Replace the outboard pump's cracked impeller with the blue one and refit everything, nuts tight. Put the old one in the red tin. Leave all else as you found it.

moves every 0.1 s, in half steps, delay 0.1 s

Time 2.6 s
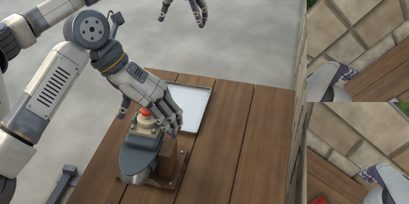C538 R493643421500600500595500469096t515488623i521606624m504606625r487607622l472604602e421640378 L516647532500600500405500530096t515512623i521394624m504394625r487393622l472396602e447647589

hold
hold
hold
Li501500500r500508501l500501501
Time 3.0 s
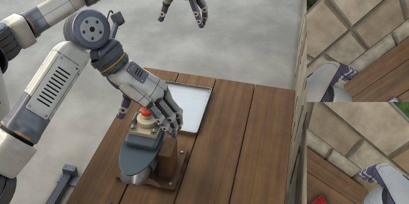C538 R493643421500600500595500469096t515488623i521606624m504606625r487607622l472604602e421640378 L516647532500600500405500530096t515512623i521394624m504394625r487393622l472396602e447647589

Li502500500m501500500r500538496l502520507
Li502500500m502500500r502563471l505552498
Lr502554450l507563471
Lr503528451l505542452
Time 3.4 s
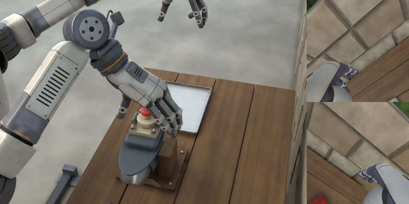C538 R493643421500600500595500469096t515488623i521606624m504606625r487607622l472604602e421640378 L516647532500600500405500530096t515512623i523394624m506394625r489455595l477447600e447647589

hold
Ll501500484
Lr500499497l501500498
Rm500499500 Lr500500499l500500498
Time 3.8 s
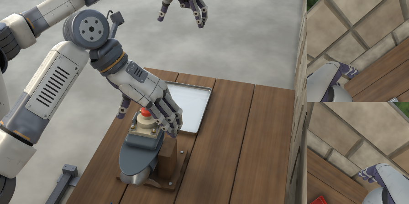C538 R493643421500600500595500469096t515488623i521606624m504606625r487607622l472604602e421640378 L516647532500600500405500530096t515512623i523394624m506394625r490460567l479462563e447647589

Ri498500500m500485500r500492501l500499501 Lr500500499l500500498
Ri496500500m500453485r500462496l502480507 Lr500500499
Ri495500500m501445465r502437471l505448498 Ll500500499
Rm502457453r502446450l507437471
Ri498500500m502482464r502473451l505458452
